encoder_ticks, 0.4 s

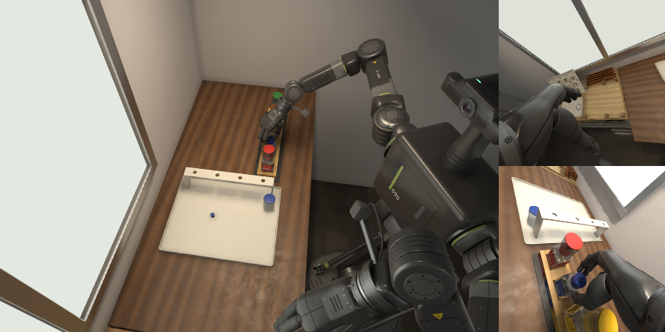R joints 77 113 -104 106 115 -32 -43, 265 -542 124, 0 -1 -100, 96 29 0, 40, tips 14 19 124, 24 74 125, 6 74 125, -10 41 59, -22 39 54. L joints 109 39 -54 87 73 -113 40, 478 234 560, 0 0 -100, -100 0 0, 96, tips 15 12 123, 21 -106 124, 4 -106 125, -13 -107 122, -28 -104 102. Torso joints 353. Base. Camera 618 339 1154, -17 -59 -79, -96 28 0
2927,3334,868,3255,3351,1680,1559,40,14,19,124,24,74,125,6,74,125,-10,41,59,-22,39,54,3289,2491,1436,3038,2881,763,2503,96,15,12,123,21,-106,124,4,-106,125,-13,-107,122,-28,-104,102,353,0,0,2048

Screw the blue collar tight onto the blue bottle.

3044,3217,813,3056,3541,1324,1013,43,14,18,124,24,76,125,6,77,125,-10,41,64,-22,39,58,3290,2491,1436,3036,2881,762,2502,96,15,12,123,21,-106,124,4,-106,125,-13,-107,122,-28,-104,102,352,0,0,2048
